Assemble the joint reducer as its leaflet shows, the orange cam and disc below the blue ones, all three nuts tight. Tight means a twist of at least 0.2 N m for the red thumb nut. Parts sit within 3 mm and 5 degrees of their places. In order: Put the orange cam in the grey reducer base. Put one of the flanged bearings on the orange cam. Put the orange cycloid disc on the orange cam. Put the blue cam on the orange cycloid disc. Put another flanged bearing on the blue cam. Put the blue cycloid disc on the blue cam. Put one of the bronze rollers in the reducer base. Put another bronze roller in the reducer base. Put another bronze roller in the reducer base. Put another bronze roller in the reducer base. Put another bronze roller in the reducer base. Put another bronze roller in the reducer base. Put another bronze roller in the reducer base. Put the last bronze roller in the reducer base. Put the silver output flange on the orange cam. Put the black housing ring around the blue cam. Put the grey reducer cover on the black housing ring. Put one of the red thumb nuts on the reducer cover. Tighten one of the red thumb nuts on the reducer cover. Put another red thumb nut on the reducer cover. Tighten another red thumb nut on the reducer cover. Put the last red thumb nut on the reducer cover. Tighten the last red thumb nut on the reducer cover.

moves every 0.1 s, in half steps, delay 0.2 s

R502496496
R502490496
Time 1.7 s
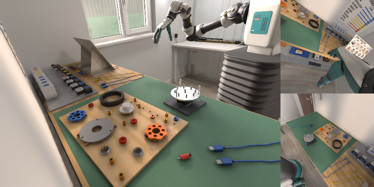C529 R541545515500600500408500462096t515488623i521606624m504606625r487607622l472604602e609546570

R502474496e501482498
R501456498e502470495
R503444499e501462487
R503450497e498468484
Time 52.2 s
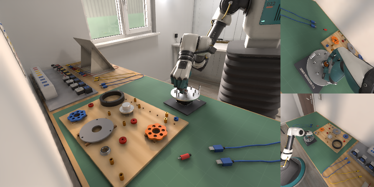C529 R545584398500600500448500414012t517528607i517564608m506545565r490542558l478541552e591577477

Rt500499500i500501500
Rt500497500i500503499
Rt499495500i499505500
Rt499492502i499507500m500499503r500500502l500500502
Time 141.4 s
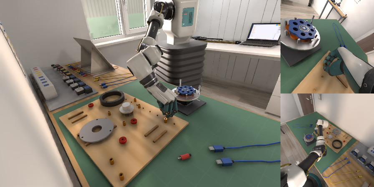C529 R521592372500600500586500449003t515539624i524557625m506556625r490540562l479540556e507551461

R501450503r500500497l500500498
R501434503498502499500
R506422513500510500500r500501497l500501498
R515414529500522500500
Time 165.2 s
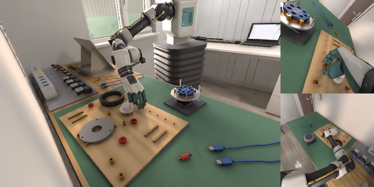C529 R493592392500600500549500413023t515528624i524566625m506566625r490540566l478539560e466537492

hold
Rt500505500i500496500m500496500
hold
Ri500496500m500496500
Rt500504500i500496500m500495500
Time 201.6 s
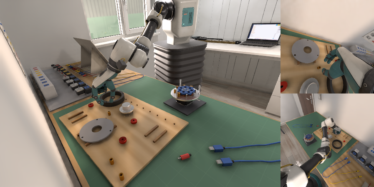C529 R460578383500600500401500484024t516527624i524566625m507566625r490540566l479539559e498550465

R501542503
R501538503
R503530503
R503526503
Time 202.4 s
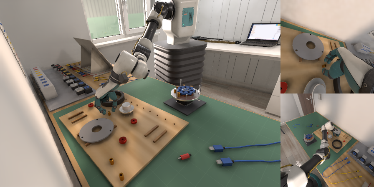C529 R460592383500600500401500484024t516527624i524566625m507566625r490540566l479539559e500553467

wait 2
Rt499504500i500495500m500495500
hold
Ri500495500
Rt500503500i500495500m500495500
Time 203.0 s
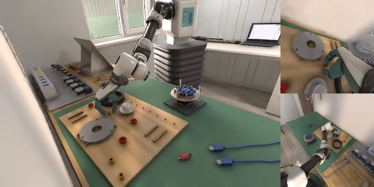C529 R460592383500600500401500484020t515529624i524564625m507564625r490540566l479539559e501553467

Rt500503500i500495500m500495500
Rt500503500i500495500m500495500
Rt500504500i500494500m500495500
Ri500494500m500495500
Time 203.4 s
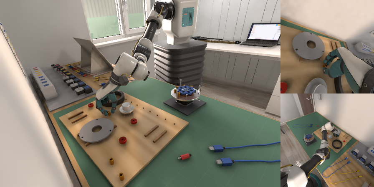C529 R460592383500600500401500484010t515533624i524557626m507558625r490540566l479539559e501553467

Rt501500500i500497500m500499500
Rt501504499i499499499m499498499l500500499
Rt501509497i499498498m499497498r500500497l501500497
Rt500508497i499499498m500498498
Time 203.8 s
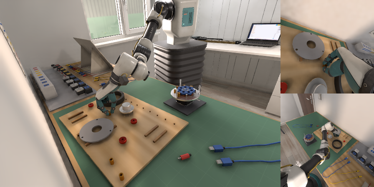C529 R460592383500600500401500484005t515534624i524553626m506555626r490540566l479539559e501553467

Rt500506499i500497499m500497499r500500497
Rt499504499i499496499r500500497l500500498
R501486503m500496499l500500498
R501472503r500501497
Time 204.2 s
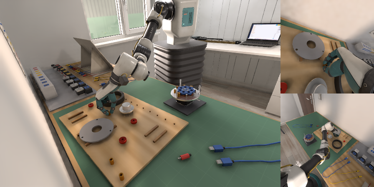C529 R460592383500600500401500484004t516536624i524554625m506555625r490540562l479539556e501553467

R501450503l500501498
R500432504500498500500
R514418503498494499500
R541418505500488500500t500506498i500498499r499501499
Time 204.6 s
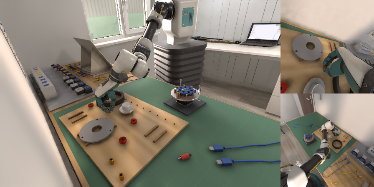C529 R460584383500600500401500483004t515535624i523553625m507554625r490541559l479540554e499552466

R571428505500482500500
R592448505500480500500
R602466506500480500500t499507498i499497499l500501499
R609476506500480500500t499508498i499496499m499496498r500501499
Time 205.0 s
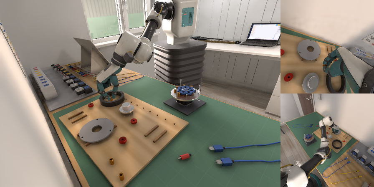C529 R472570383500600499404500473004t515535624i524553625m507554625r490542559l479540553e500552466

R611482505501480498500r500501498l500501499
R611484505501480498500t500508498l500501499
R611484505500480500500r500501498
R610484507500480500500l500500499
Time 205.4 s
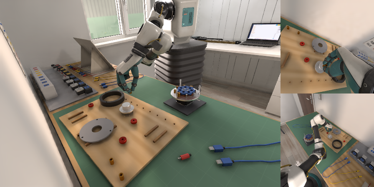C529 R491567384500600499408500461003t515536624i524553625m506554625r490542557l478541552e513558465

R609486506500480500500
R609486506500480500500
R609488506501480498500
R607488506501480498500
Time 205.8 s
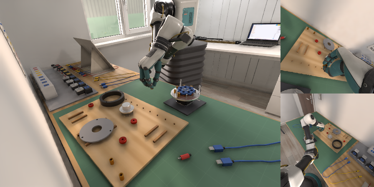C529 R514564385500600499415499448003t515536624i524553625m506554625r490543556l478542551e531562464

R600496506500482500500
R590504504500484500500
R573518504500486500500
R550532504500488500500
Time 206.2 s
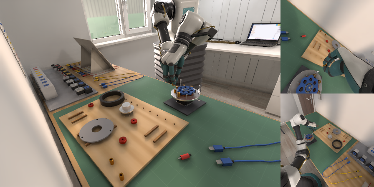C529 R538564386500600500423500436003t515536624i524553625m506554625r490543556l478542551e548562466

R528538504500492500500
R511536504
R503524503
R501510503
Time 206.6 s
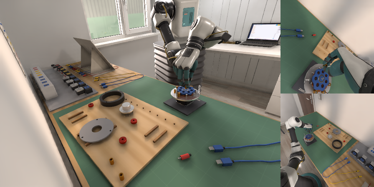C529 R545570386500600500427500432003t515536624i524553625m506554625r490543556l478542551e553565471

Rm500495497
hold
hold
hold
